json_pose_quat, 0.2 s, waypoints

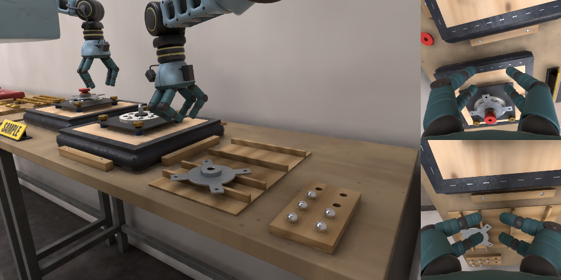R 299 -223 92, 0 -13 -99, 100 -7 1, 23, tips 19 -20 109, 19 20 109, -19 20 109, -19 -20 109. L 403 225 150, 0 0 -100, -98 21 0, 49, tips 18 33 131, 19 -33 131, -19 -33 131, -19 33 131. Base. Camera -182 -669 255, 76 58 -30, 60 -80 -3
{"right": {"position": [0.299, -0.223, 0.092], "rotation": [0.045, 0.729, 0.682, -0.044], "gripper": 0.023, "thumb": [0.019, -0.020, 0.109], "index": [0.019, 0.020, 0.109], "middle": [-0.019, 0.020, 0.109], "ring": [-0.019, -0.020, 0.109]}, "left": {"position": [0.403, 0.225, 0.150], "rotation": [0.000, -0.628, 0.778, -0.001], "gripper": 0.049, "thumb": [0.018, 0.033, 0.131], "index": [0.019, -0.033, 0.131], "middle": [-0.019, -0.033, 0.131], "ring": [-0.019, 0.033, 0.131]}, "base": [0.000, 0.000, 0.000]}

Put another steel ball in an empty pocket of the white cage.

{"right": {"position": [0.294, -0.297, 0.086], "rotation": [0.059, 0.592, 0.803, -0.041]}, "left": {"position": [0.402, 0.224, 0.150], "rotation": [0.001, -0.628, 0.778, 0.000], "middle": [-0.019, -0.033, 0.132], "ring": [-0.019, 0.032, 0.132]}}
